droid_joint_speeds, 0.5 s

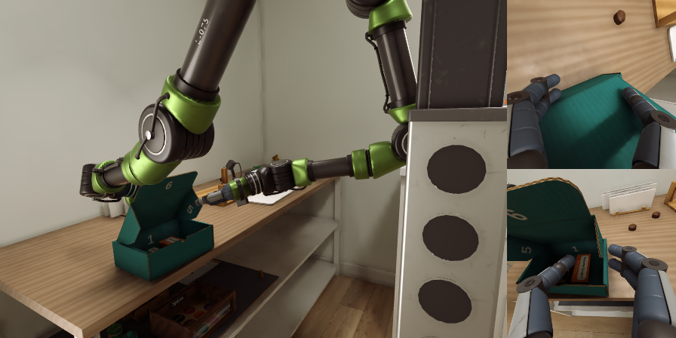R joints -14 -23 103 83 -35 19, 490 -66 153, 92 14 -37, 11 -99 -11, 49, tips 0 -33 146, 12 32 147, -12 32 147. L joints -4 29 46 70 -87 51, 635 1 98, 21 -54 -81, -41 -80 43, 91, tips 0 56 145, 12 -53 147, -12 -53 146. Torso joints 701. Base. Camera -124 592 407, 55 -82 -18, -83 -55 -3

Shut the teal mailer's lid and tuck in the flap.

[0.11, 0.18, 0.56, -0.69, -0.81, 1.50, 0.61, 0.000, 0.000, 0.000, 0.000, 0.000, 0.000, 0.000, 0.000, 0.000, 0.00, -0.01, 0.00, 0.02, 0.00, 0.00, 0.29, 0.000, -0.004, 0.001, 0.000, 0.000, 0.000, 0.000, 0.000, 0.000, 0.000, 0.000, 0.000, 0.000]
